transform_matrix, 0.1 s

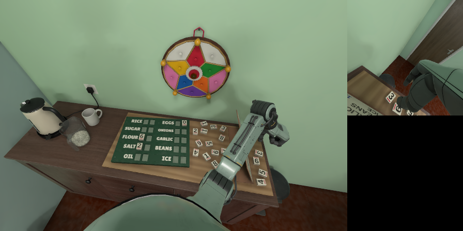R 380 -592 161, 4 -1 -100, -42 -91 -1, 21, tips 19 28 149, 20 84 151, 8 53 89, -13 48 80. Base. Head -16 49. Camera 105 -23 832, 63 -19 -75, -28 -96 0
matrix: 0.906 -0.420 0.041 0.380 -0.421 -0.907 -0.008 -0.592 0.041 -0.010 -0.999 0.161; gripper: 0.021; thumb: 0.019 0.028 0.149; index: 0.020 0.084 0.151; middle: 0.008 0.053 0.089; ring: -0.013 0.048 0.080
base: 0.000 0.000 0.000
head: -0.286 0.850

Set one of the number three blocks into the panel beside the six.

matrix: 0.821 -0.570 0.008 0.376 -0.570 -0.821 -0.012 -0.604 0.013 0.005 -1.000 0.112; index: 0.020 0.084 0.150; middle: 0.008 0.053 0.088
base: 0.000 0.000 0.001
